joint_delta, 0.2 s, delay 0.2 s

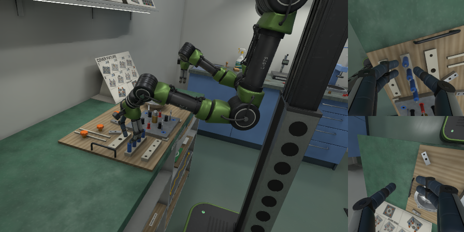R joints -3 -2 117 -58 -93 -117, 468 -338 204, 9 -33 -94, -24 91 -34, 42, tips 0 -30 145, 12 29 147, -12 29 147. L joints 16 -3 107 24 -71 143, 496 292 101, 0 0 -100, 94 -35 0, 30, tips 0 24 145, 12 -23 147, -12 -23 147. Torso joints 774. Base. Camera 142 983 560, 23 -88 -41, -94 -31 12

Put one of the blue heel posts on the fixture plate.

R500500500500500500501t500500500i500501500m500501500 L498498488499514494501t500500500i500500500m500500500 B500500500
